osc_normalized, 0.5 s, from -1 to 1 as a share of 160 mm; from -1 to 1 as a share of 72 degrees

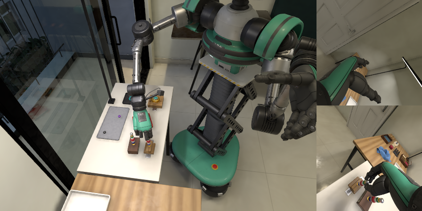R 528 0 117, -2 -6 -100, 43 90 -6, 6, tips 15 36 124, 24 58 125, 7 56 125, -10 40 64, -21 39 58. L 477 416 612, 95 -30 6, -30 -90 31, 96, tips 15 12 123, 21 -106 124, 4 -106 125, -13 -107 122, -28 -104 102. Camera 821 504 912, -41 -56 -72, -78 62 -4

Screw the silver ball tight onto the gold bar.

[0.000, 0.011, 0.002, 0.003, 0.001, -0.647, 1.00, -0.003, -0.006, -0.002, 0.000, -0.007, -0.004, 0.000, 0.000, 0.000, 0.001, -0.001, -0.033, 0.003, 0.007, -0.015, 0.000, 0.000, 0.000, 0.000, 0.000, 0.000, -1.00, 0.000, 0.000, 0.000, 0.000, 0.000, 0.000, 0.000, 0.000, 0.000, 0.000, 0.000, 0.000, 0.000, 0.000, 0.000]
